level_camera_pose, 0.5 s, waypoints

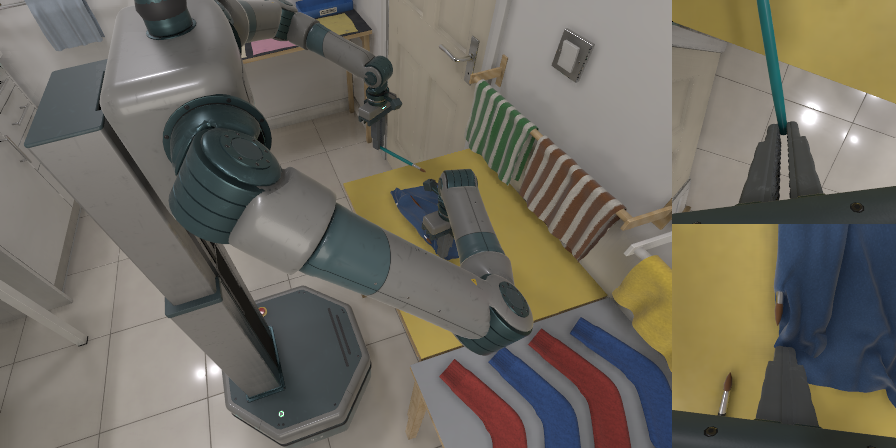R 213 866 588, 0 100 0, 92 0 39, 0. L 66 814 1008, 0 100 0, -71 0 -70, 9. Base. Camera 1641, -7 77 63, 100 9 0
R553717397500600500592500539000 L517704502500600500429500430009 B500500500

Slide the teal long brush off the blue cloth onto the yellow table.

L523705496500600500454500411006
